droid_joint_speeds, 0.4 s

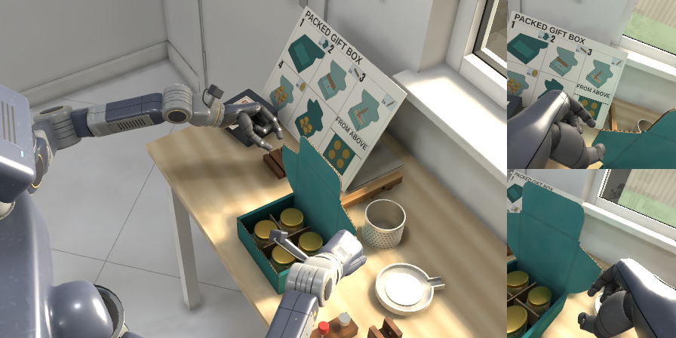R joints 58 81 -90 96 71 -35 36, 588 -156 963, 18 39 -91, 94 19 27, 15, tips 15 25 125, 15 68 126, 7 43 74, -10 40 66, -21 39 59. L joints 54 62 -74 92 51 -43 78, 639 163 993, 35 -74 -58, -90 -43 0, 16, tips 15 -25 124, 15 -68 125, 7 -44 74, -10 -40 66, -22 -39 60. Torso joints 539. Base. Camera 58 -786 2104, 33 59 -74, 87 -50 -1

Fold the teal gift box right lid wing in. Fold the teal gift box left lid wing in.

[0.05, -0.20, 0.15, -0.06, -0.14, -0.01, 0.55, 0.84, 0.000, 0.000, 0.000, 0.000, 0.000, 0.000, 0.000, 0.000, 0.000, 0.000, 0.000, 0.000, 0.000, 0.000, 0.000, 0.00, 0.00, 0.00, 0.00, 0.00, 0.00, 0.00, 0.84, 0.000, 0.000, 0.000, 0.000, 0.000, 0.000, 0.000, 0.000, 0.000, 0.000, 0.000, 0.000, 0.000, 0.000, 0.000, 0.000, 0.000, 0.000, 0.000]
